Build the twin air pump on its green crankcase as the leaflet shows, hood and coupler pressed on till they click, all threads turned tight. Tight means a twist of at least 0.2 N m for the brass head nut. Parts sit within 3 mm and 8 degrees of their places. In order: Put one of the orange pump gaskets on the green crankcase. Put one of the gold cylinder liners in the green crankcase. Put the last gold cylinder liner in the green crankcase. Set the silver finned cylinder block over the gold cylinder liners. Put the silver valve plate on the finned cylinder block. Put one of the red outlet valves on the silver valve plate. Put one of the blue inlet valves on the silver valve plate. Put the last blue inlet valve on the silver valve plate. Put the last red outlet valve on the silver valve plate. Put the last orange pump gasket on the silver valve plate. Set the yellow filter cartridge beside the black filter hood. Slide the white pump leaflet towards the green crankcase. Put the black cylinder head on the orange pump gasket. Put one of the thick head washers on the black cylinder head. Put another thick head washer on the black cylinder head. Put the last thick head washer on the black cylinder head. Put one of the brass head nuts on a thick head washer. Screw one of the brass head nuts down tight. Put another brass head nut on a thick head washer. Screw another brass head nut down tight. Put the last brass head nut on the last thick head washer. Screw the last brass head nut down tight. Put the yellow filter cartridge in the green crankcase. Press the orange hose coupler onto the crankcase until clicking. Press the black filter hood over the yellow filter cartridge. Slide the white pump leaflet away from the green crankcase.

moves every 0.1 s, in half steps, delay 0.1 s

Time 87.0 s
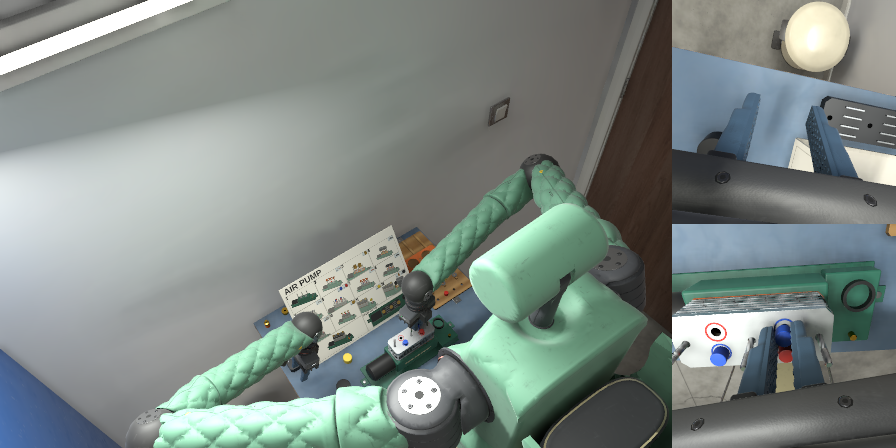C550 R529880461501600500574500567014e627799535 L438881428477596486447500585041e387771344

R503504499
hold
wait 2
R503500499
R503502499
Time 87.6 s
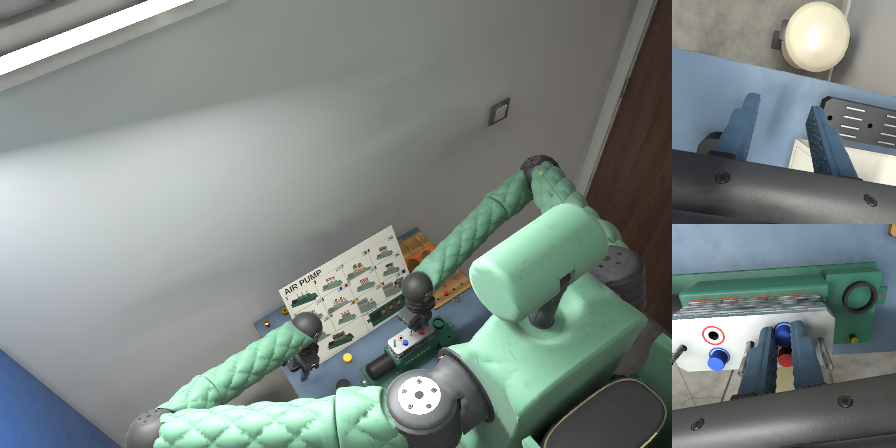C550 R529881461501600500574500567014e627799535 L438881428477596486447500585041e387771343

hold
R501500498500500500510
R501500498500500500508
hold
hold
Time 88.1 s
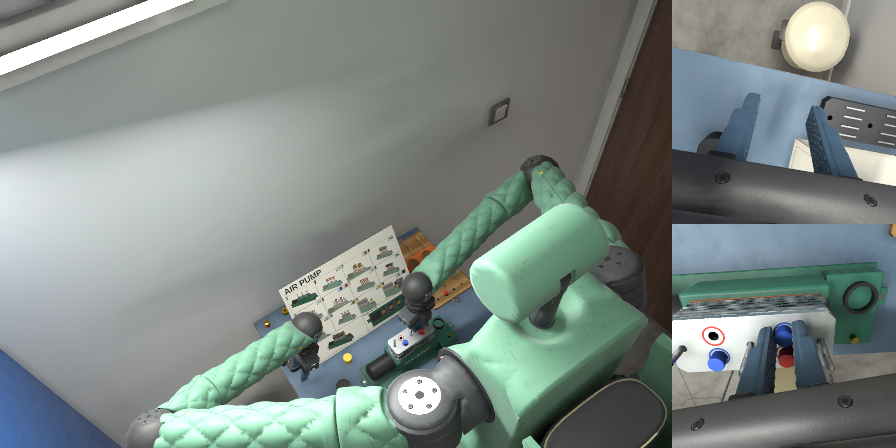C550 R528881461501600500574500567022e627800535 L438881428477596486447500585041e387771343

R504496498
R504486498
R504474501
R503460502
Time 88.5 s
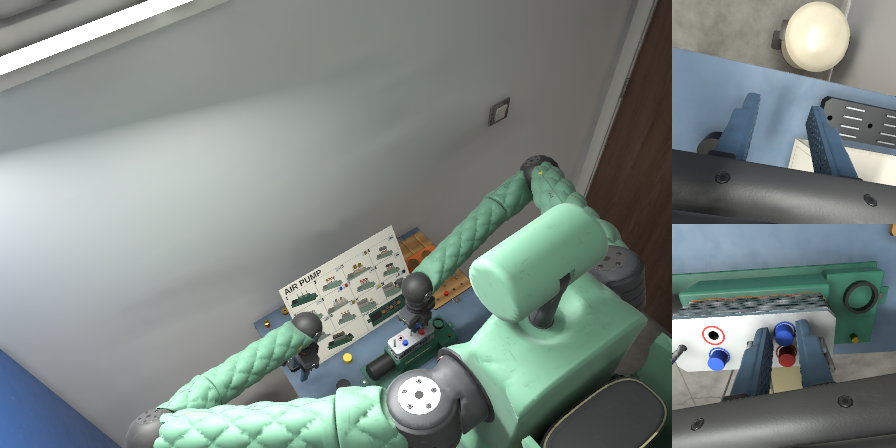C550 R528881461501600500574500567022e627799535 L438881428477596486447500585041e387771343

R505448503
R515442517e517458514
R529448536
R541480557
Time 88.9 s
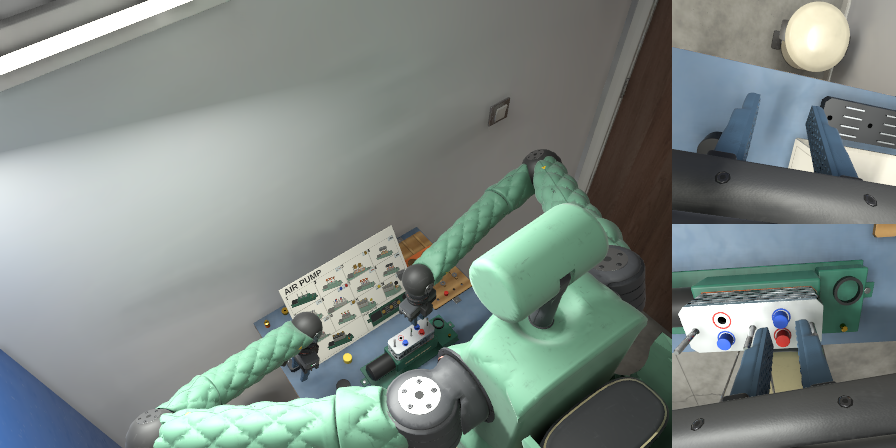C550 R530871463501600500574500567022e629794537 L438881428477596486447500585041e387771343

R551518568500500500503
R554544575
R552550573e574492490
R548552568e566494489
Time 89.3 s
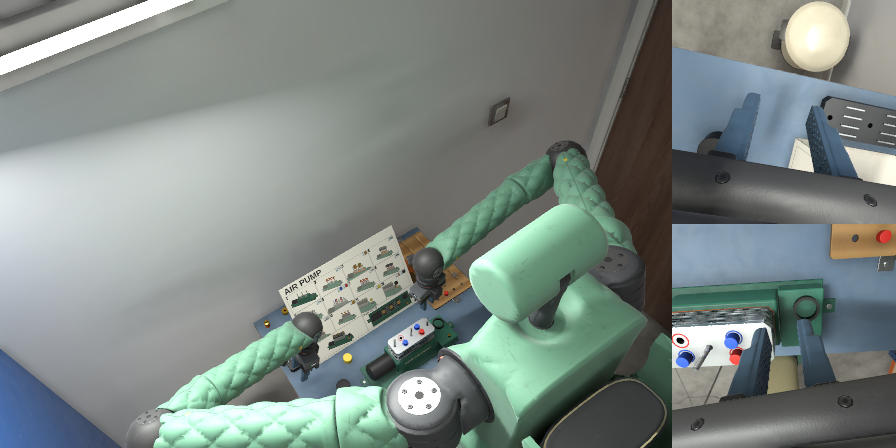C550 R539872477501600500574500567025e646789536 L438881428477596486447500585041e387771343

R548552568e561492488
R550554570
R551552571
R549550567
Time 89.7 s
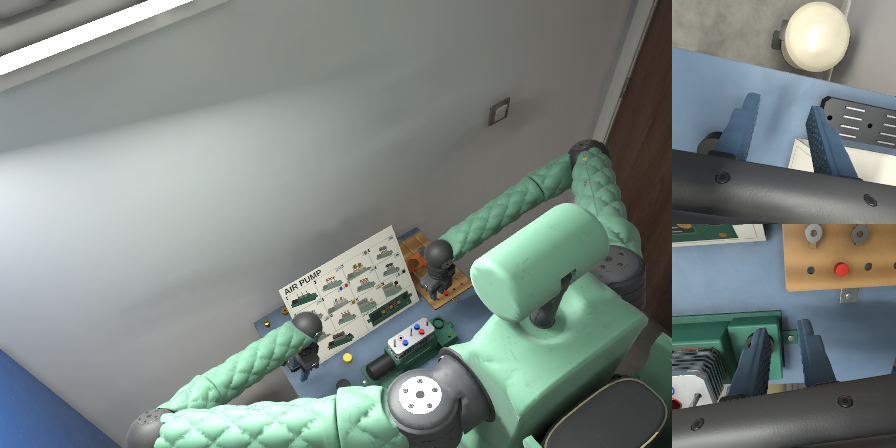C550 R548884491501600500574500567025e660787534 L438881428477596486447500585041e387771343

R542544560502500501500
R533542544e519500493
R523538527
R508528513
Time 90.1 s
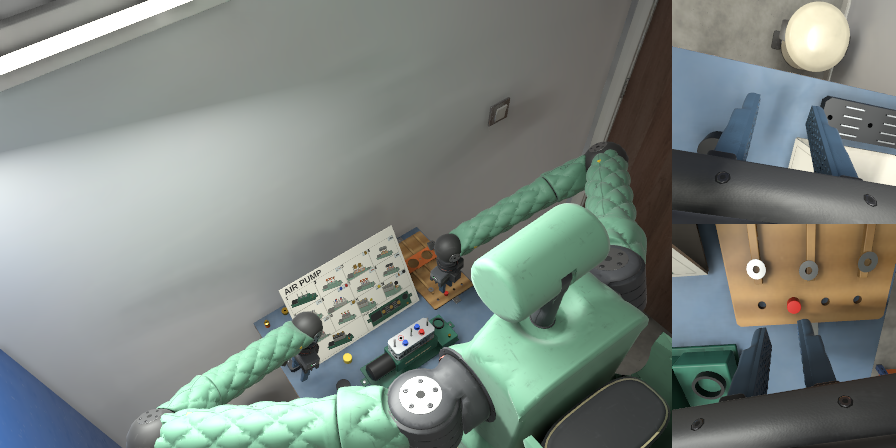C550 R557894504500600500574500567025e669787531 L438881428477596486447500585041e387771343

R502518501
R501508498
hold
hold
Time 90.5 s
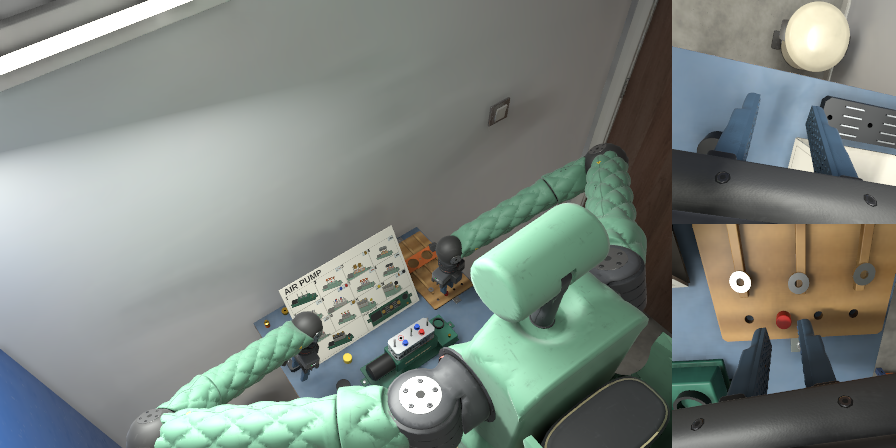C550 R558899506500600500574500567025e669789530 L438881428477596486447500585041e387771343

hold
R501512498
R501526498
R501530498
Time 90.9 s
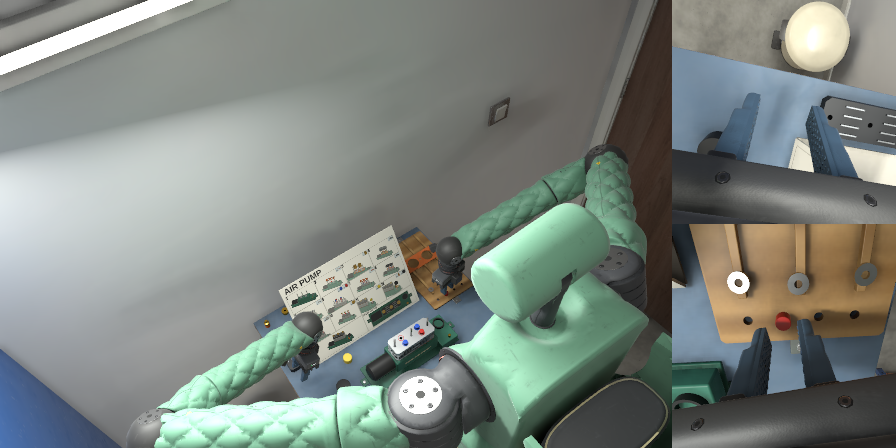C550 R558901506500600500574500567025e669789530 L438881428477596486447500585041e387771343

R501520498
R500514500
R501514498
hold
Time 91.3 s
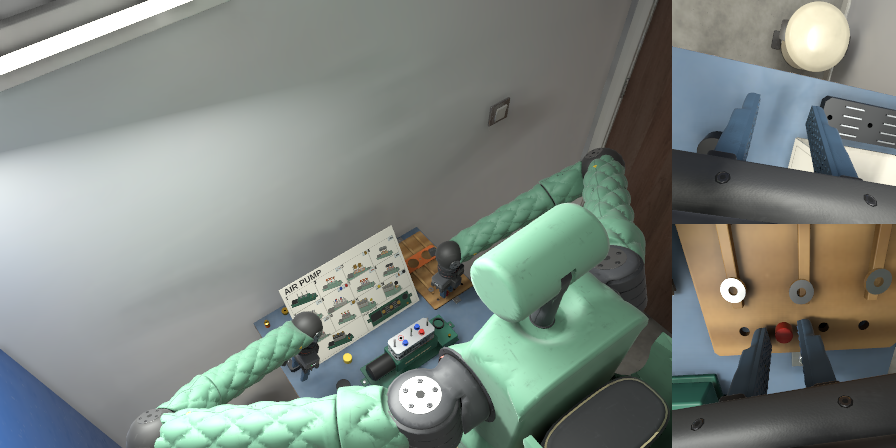C550 R558906506500600500574499567025e668792530 L438881428477596486447500585041e387771343

hold
hold
R503498499500500500496
hold
R501498498500500500496
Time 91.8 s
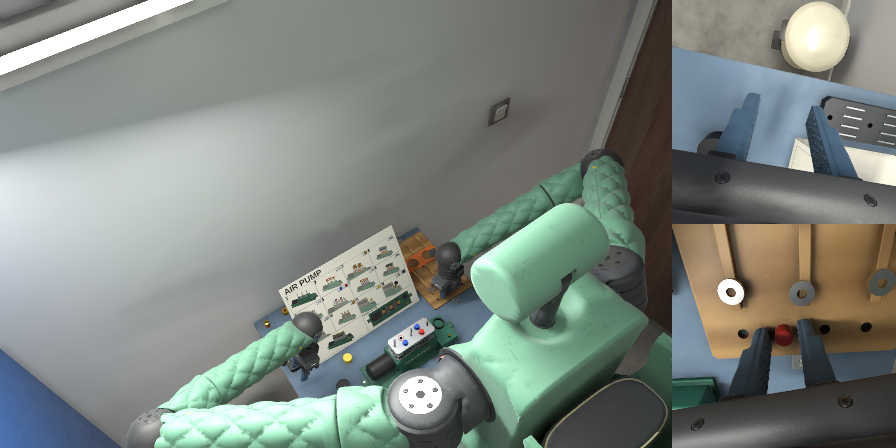C550 R558907506501600500574499567025e667793529 L438881428477596486447500585041e387771343

R501498498500500500496
hold
R501498498500500500496
hold
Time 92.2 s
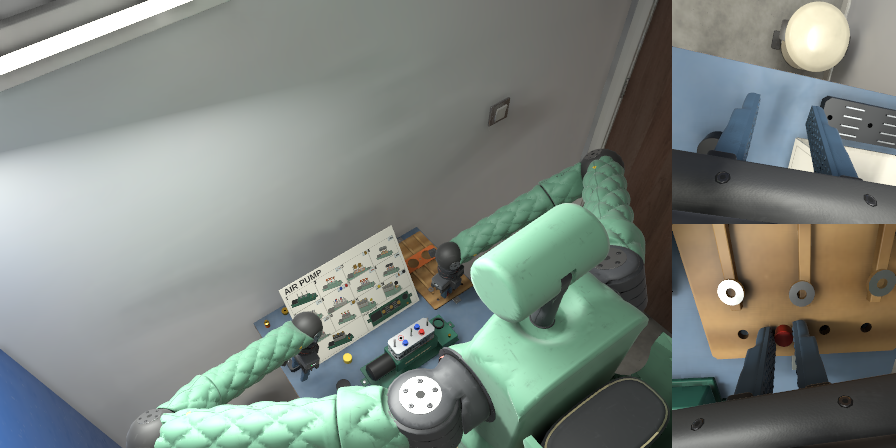C550 R558907506501600500574499567014e667793529 L438881428477596486447500585041e387771343

R501498498499500502496
hold
R503498499500500500496
hold
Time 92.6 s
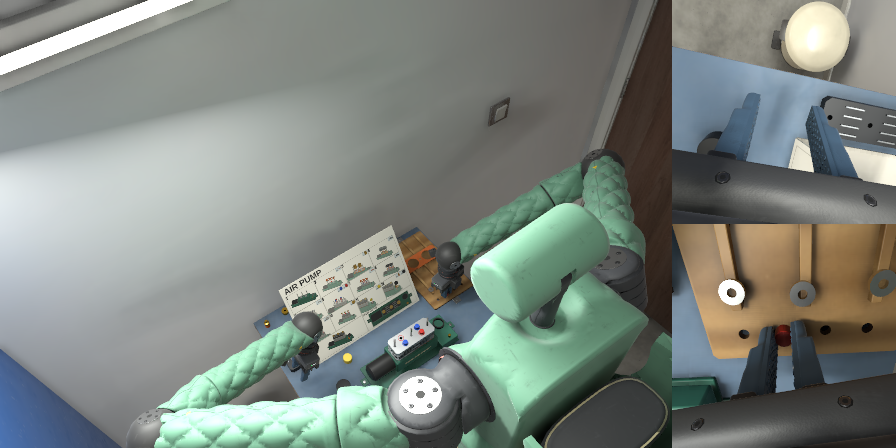C550 R558907506500600500574500567014e668793529 L438881428477596486447500585041e387771343

hold
hold
R501484498
R499468497e496486507
R490460493e486484510
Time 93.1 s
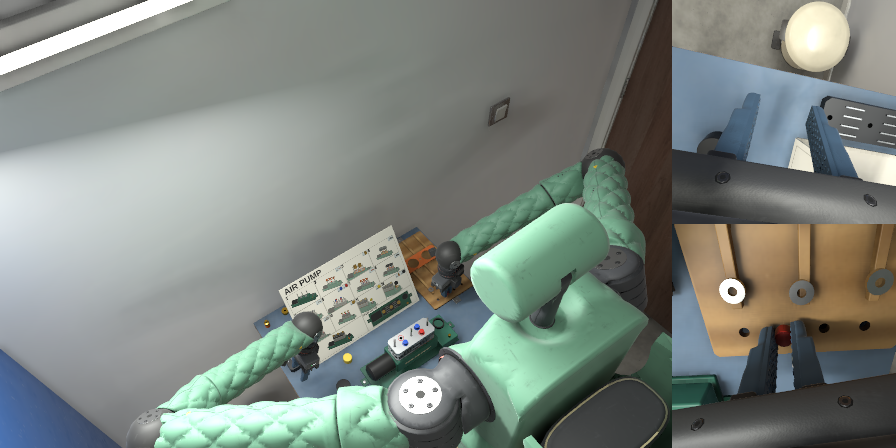C550 R558905506500600500574500567014e668793529 L438881428477596486447500585041e387771343

R473462489e472492513
R450466481e448504516
R431468473e429510520
R416466467e413512521
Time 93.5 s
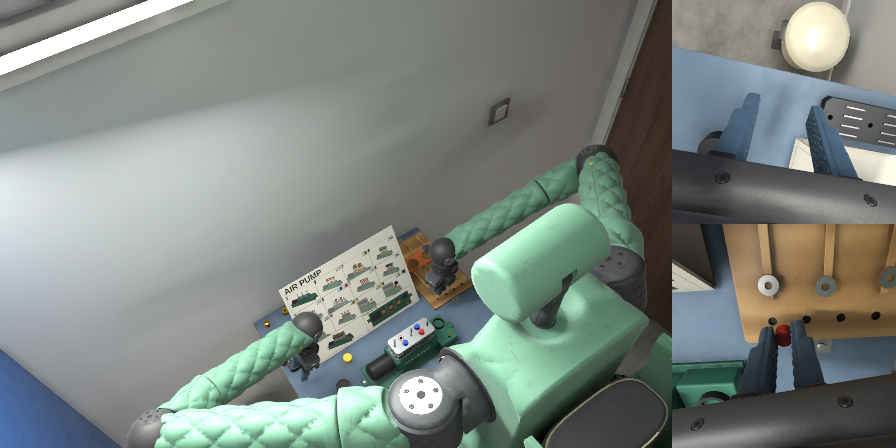C550 R551898503500600500574500567014e664790532 L438881428477596486447500585041e387771343

R413464465e410510519
R418464457e408510515
R422462448e407510512
R432462440
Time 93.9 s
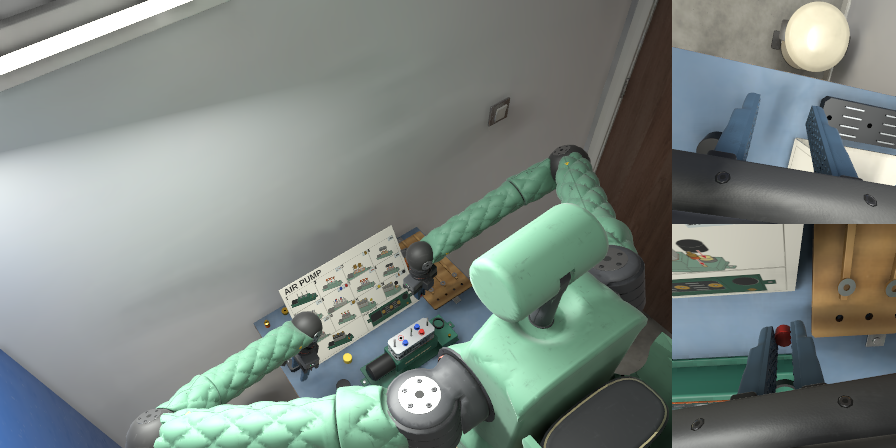C550 R532891495501600500574500567014e646792535 L438881428477596486447500585041e387771343

R442460432
R456462422
R468464416e429512498
R478464408e432510498
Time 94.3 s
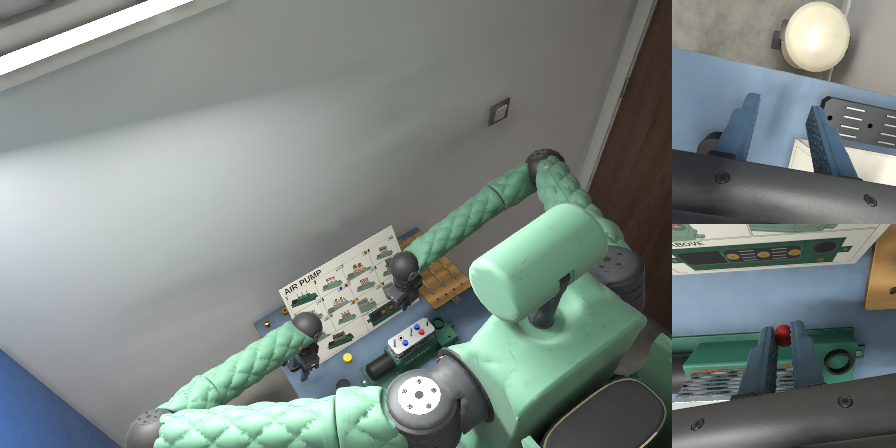C550 R520883480500600500574500567014e630795536 L438881428477596486447500585041e387771343

R483464407
R488466410
R490472421
R494488438
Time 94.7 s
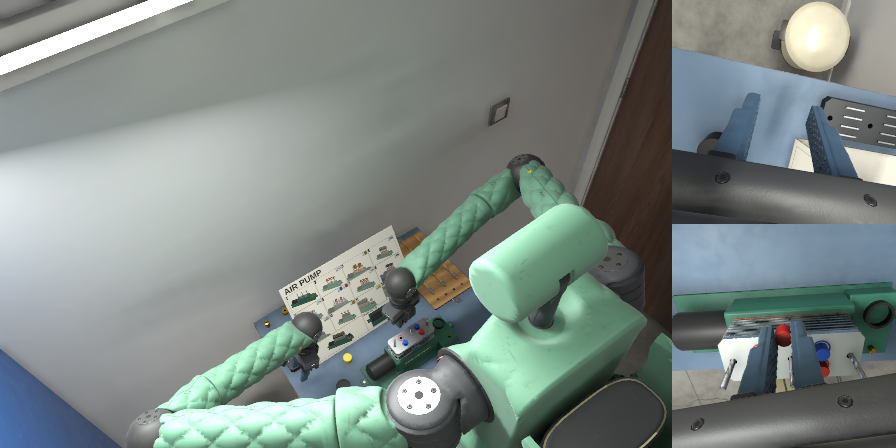C550 R517876461500600500574500567014e617798535 L438881428477596486447500585041e387771343

R497502455
R501514477
R503518492
R503512499
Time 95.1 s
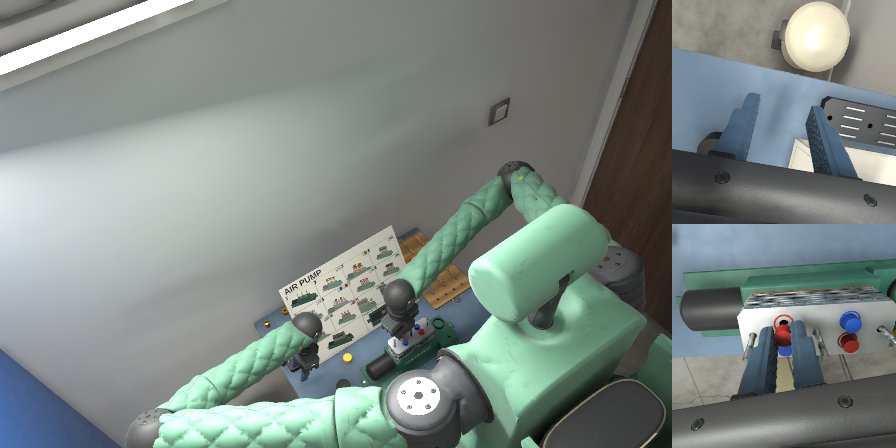C550 R515877453501600500574500567014e610802533 L438881428477596486447500585041e387771344

hold
hold
hold
R501502498e494496501
R502508497
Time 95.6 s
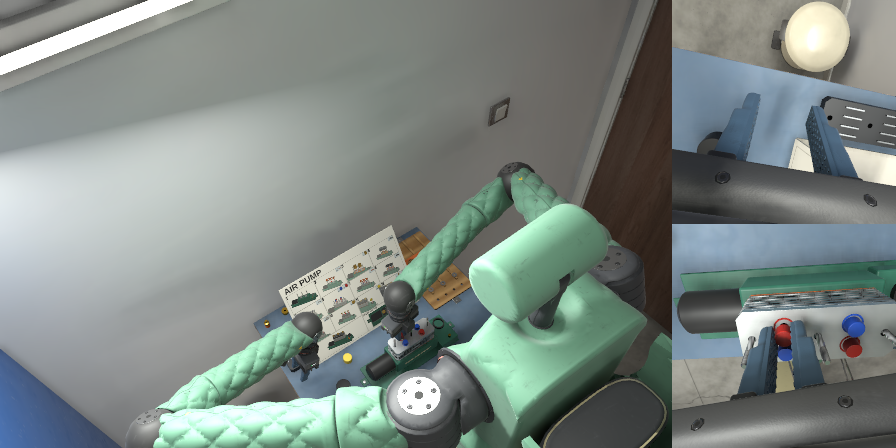C550 R515879453500600500574500567014e610803533 L438881428477596486447500585041e387771343

R504510498
R504510501
hold
R503506499
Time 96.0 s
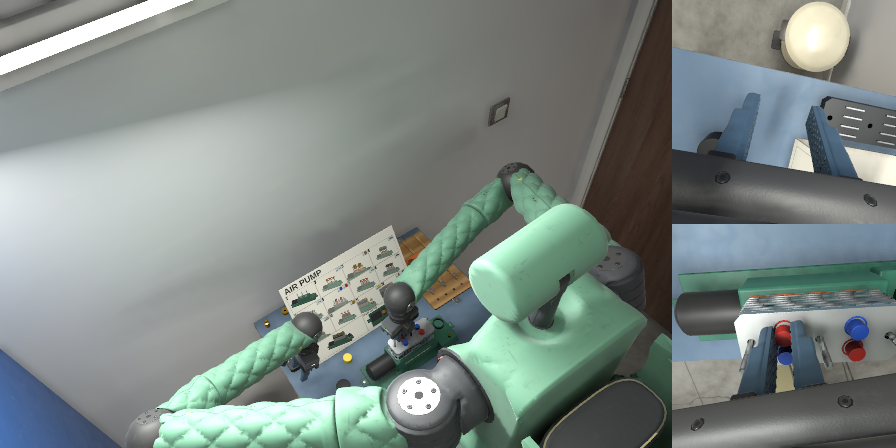C550 R515881453500600500574500567014e610803533 L438881428477596486447500585041e387771344

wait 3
R503500499
hold
R503500499500500500510
R503500499500500500508
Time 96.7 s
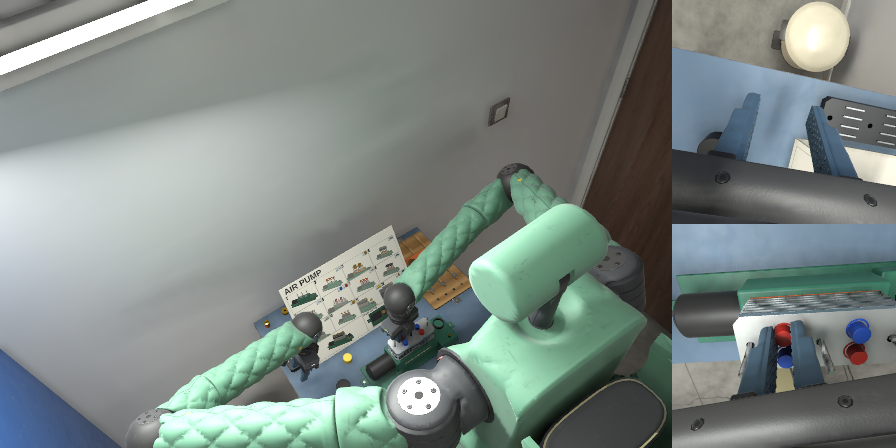C550 R515881453500600500574500567014e610804532 L438881428477596486447500585041e387771344

hold
hold
R504496498
R504486498
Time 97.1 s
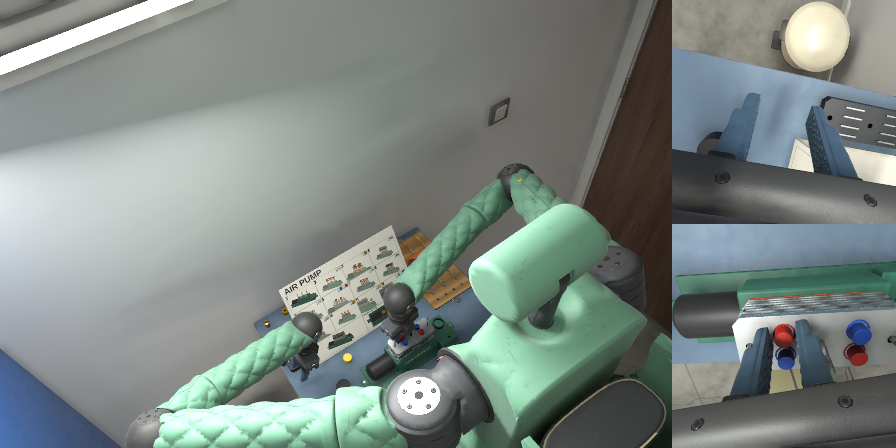C550 R515882453501600500574500567022e610804532 L438881428477596486447500585041e387771344

R504474501
R505460511500496500500
R509454526500488500510
R519464554500476500500e538448523
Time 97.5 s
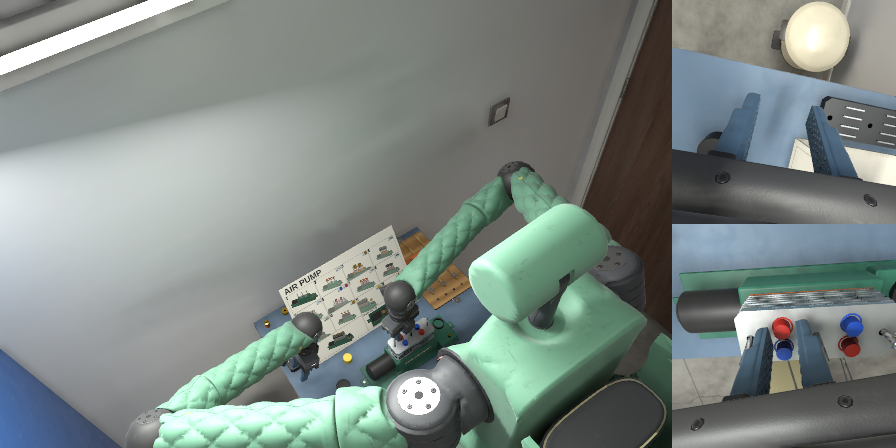C550 R516877454501600500574500568022e611801533 L438881428477596486447500585041e387771344

R530480578500466500519e556442524
R536488597500460500500e569436522
R538488605500456500508
R537488602500456500500
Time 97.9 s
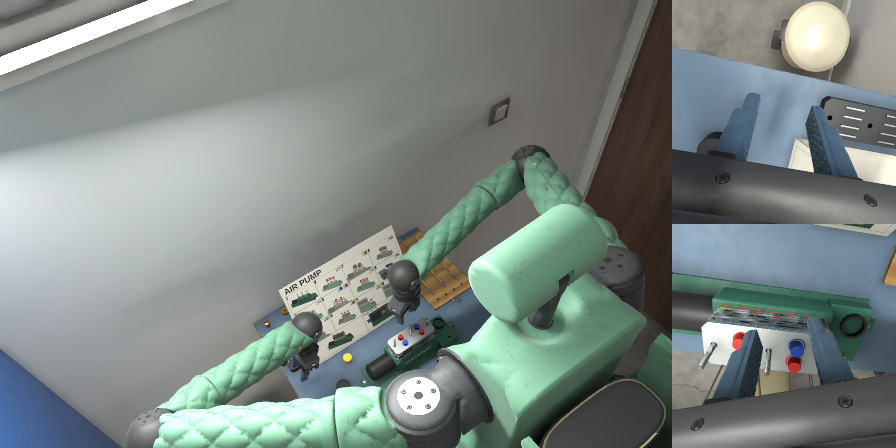C550 R521872469501600500556500583041e622789538 L438881428477596486447500585041e387771344

R536488601500456500506
R535488603500456500500
R537490602500456500504e561454502
R537490602502454501500e558456500
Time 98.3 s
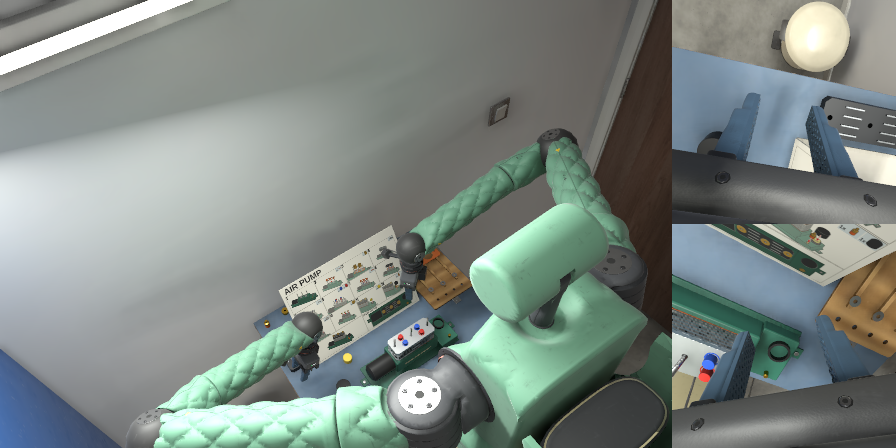C550 R528870491501600500527500596055e638779540 L438881428477596486447500585041e387771343

R537488602502454501500e553464497
R537488602500456500500e548466496
R538488605500456500500
R536490601500456500500
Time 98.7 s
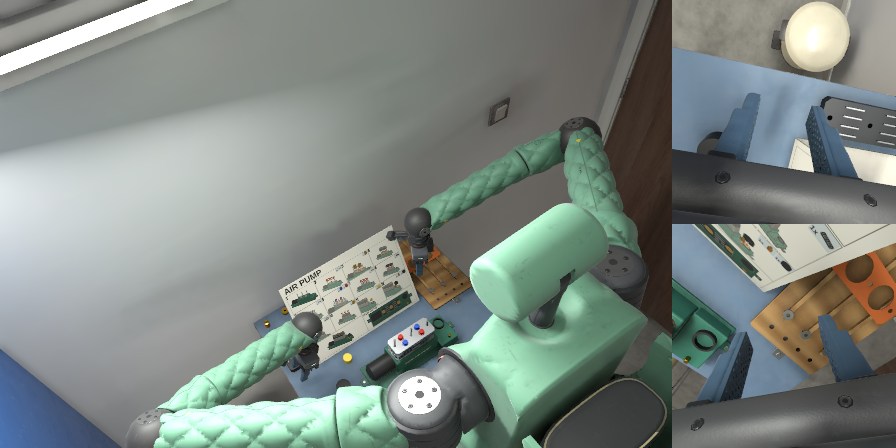C550 R536868516500600500491500600059e653768539 L438881428477596486447500585041e387771343

R536496604502456501500
R535512598500456500500
R532532592500458500500e508500498
R526560573500468500500e490518501
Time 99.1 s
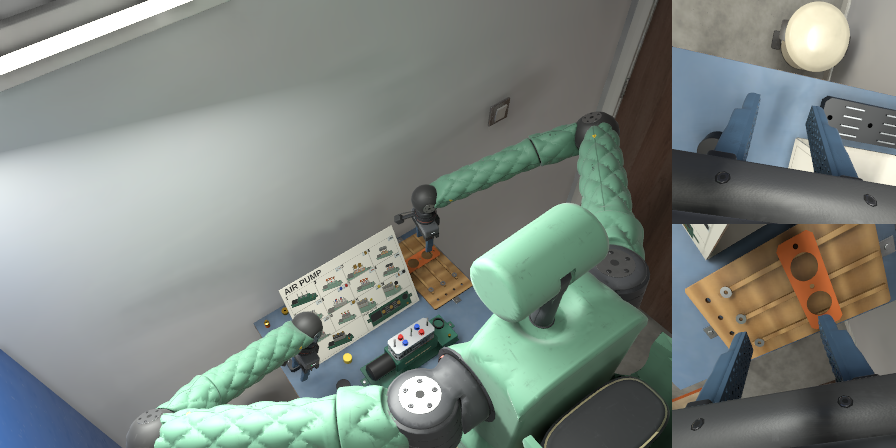C550 R542868535500600500463500593059e660766538 L438881428477596486447500585041e387771343

R519584554502478501500e480536501
R513594528502486501500e470548502
R508592510e464546503
R503578499
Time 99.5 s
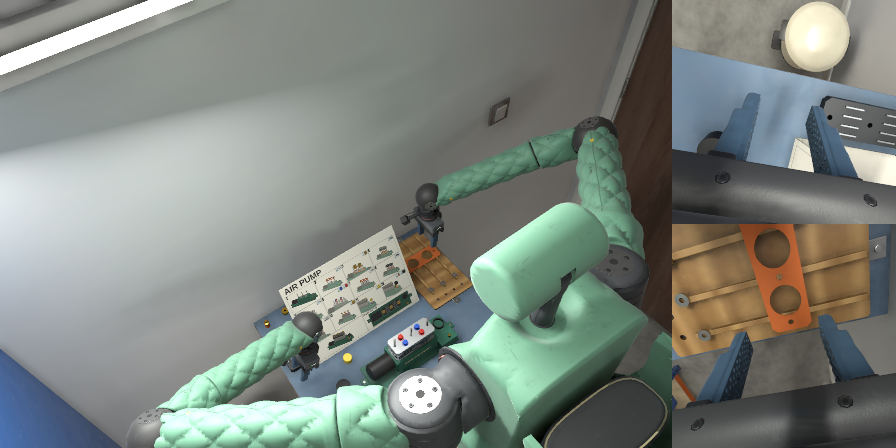C550 R546887547500600500447500585059e657773537 L438881428477596486447500585041e387771343

R501558498
R501538498
R501522496
R499510497
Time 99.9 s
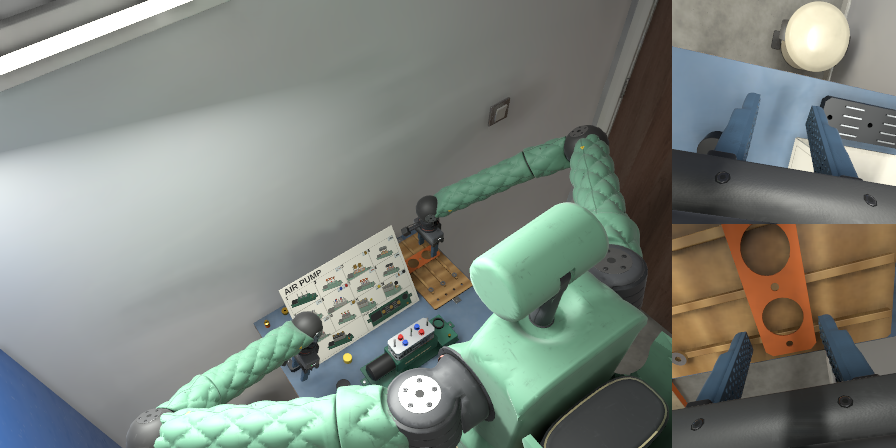C550 R546898547500600500447500585059e655777537 L438881428477596486447500585041e387771343

hold
hold
R503496499
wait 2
R501512498
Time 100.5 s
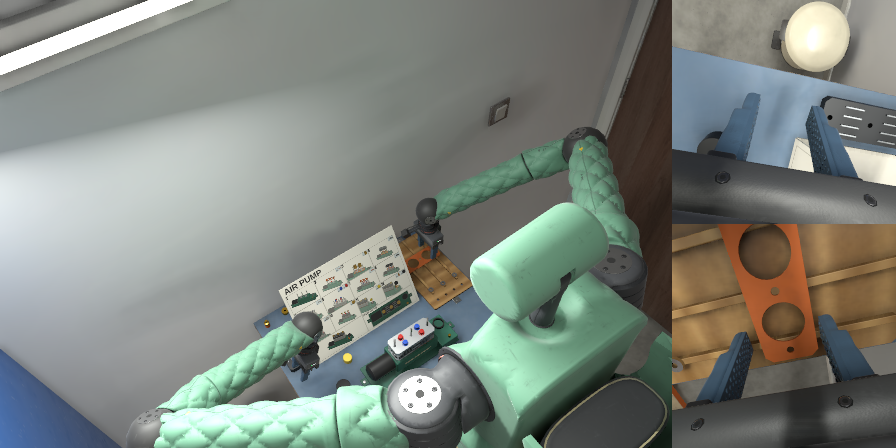C550 R546900547500600500447500585059e655778537 L438881428477596486447500585041e387771343

R501528498
R502530497
R502520497
hold
